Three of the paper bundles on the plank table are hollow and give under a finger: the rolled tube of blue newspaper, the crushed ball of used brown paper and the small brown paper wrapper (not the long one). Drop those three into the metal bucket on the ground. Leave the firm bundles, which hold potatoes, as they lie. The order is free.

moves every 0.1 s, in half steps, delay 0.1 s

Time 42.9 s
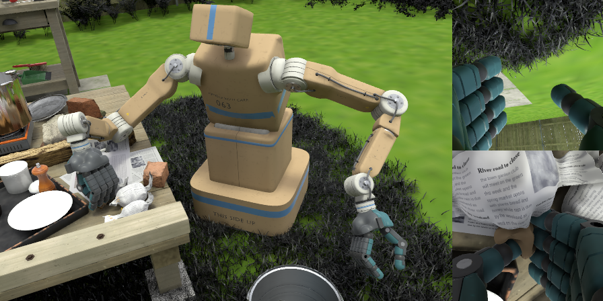C530 R376687503514595473588476459004t500483679i543513683m514513683r486513683l457513683e376664593 L610736455519573435598490517063t500546681i543457683m514457683r486457683l457457683e638645557

hold
R496478500t500505498i500498499m500498499r500498499l500498499
R494458499
R494438499498500499500
R496426500498500499500
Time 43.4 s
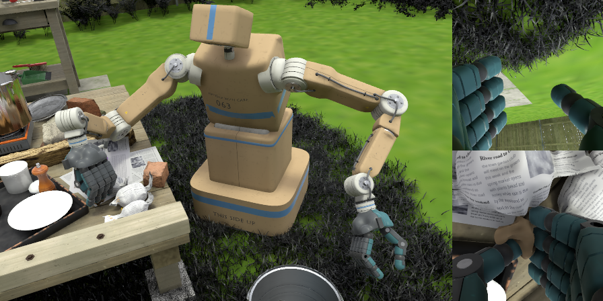C530 R375682502514595473588476459003t500483679i543512683m514512683r486512683l457512682e375662591 L610736455519573435598490517063t500546681i543457683m514457683r486457683l457457683e638645557

R503414490493496501500
R518412476487492502500
R535426453480488503500
R553446434475482504500
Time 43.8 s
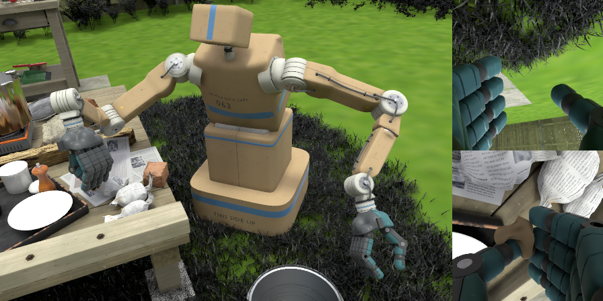C530 R377664498514593466590474464003t500483679i543512682m514512682r486512682l457512682e372653587 L610736455519573435598490517063t500546681i543457683m514457683r486457683l457457683e638645557

R563460428475478504500
R570464429476476505500
R573466431478478506500
R578470434480478507500
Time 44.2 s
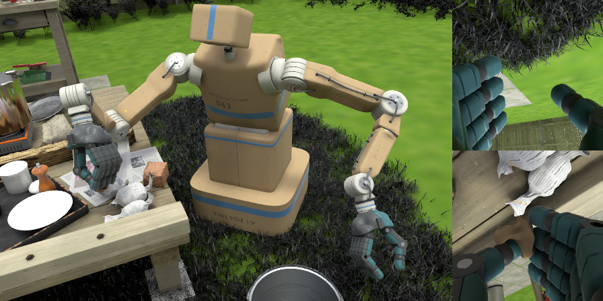C530 R392655482517587453595473484003t500483678i543512682m514512682r486512682l457512682e380654575 L609736455519573435598490517063t500546681i543457683m514457683r486457683l457457683e638645557

R584474437483476506500
R584478439484476507500
R586480440486478508500
R590482442487478507500
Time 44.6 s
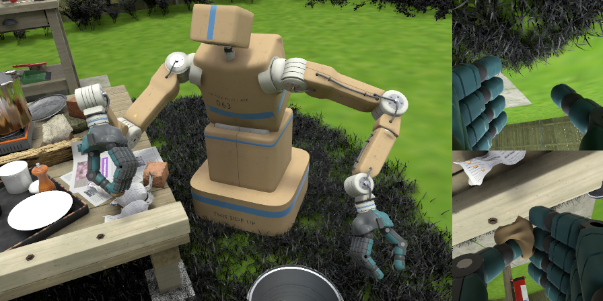C530 R410650468521582447597478504003t500483678i543512682m514512682r486512682l457512682e393656561 L610736455519573435598490517063t500546681i543457683m514457683r486457683l457457683e638645557

R591482443485478506500
R591486448485478506500
R594490452486476504500
R596494451486474504500
